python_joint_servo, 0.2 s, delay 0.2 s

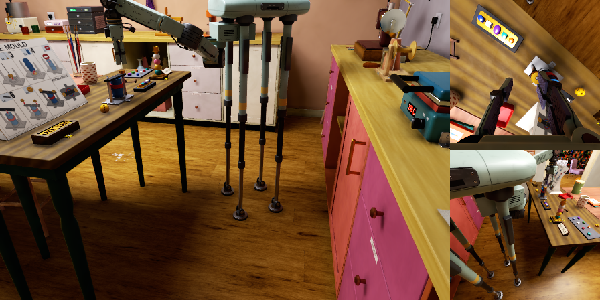R joints -64 111 69 82 70 112 147, 710 167 1035, 0 0 -100, -12 99 0, 47. Torso joints 571. Base. Camera 648 1724 1285, -24 -87 -43, -96 27 -1
arm.servo_j([-1.117, 1.944, 1.205, 1.434, 1.217, 1.959, 2.558])
arm.gripper.move(0.047)
torso.move(0.571)
base.move(0.000, 0.000, 0.000)

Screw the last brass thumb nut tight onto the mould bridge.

arm.servo_j([-1.002, 2.044, 1.239, 1.475, 1.097, 1.906, 1.941])
